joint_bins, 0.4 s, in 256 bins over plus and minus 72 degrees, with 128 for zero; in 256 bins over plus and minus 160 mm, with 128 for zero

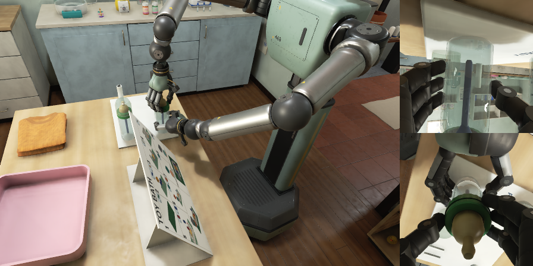R joints 102 22 -113 83 -73 13 128, 592 -140 952, 0 0 -100, 92 39 0, 54, tips 0 -35 145, 23 27 146, 0 37 147, -23 31 147. L joints 76 19 -122 78 10 12 -13, 591 -132 868, 19 -88 -44, 98 21 0, 53, tips 0 37 145, 23 -32 146, 0 -34 146, -23 -33 146. Torso joints 767. Base. Camera 867 671 1569, -37 -64 -67, -89 45 6

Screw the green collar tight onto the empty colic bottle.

128 128 128 128 128 128 128 117 128 125 128 128 131 128 128 131 128 128 130 128 128 128 128 128 128 128 128 76 128 128 128 128 128 128 128 128 128 128 128 128 128 128 128 128
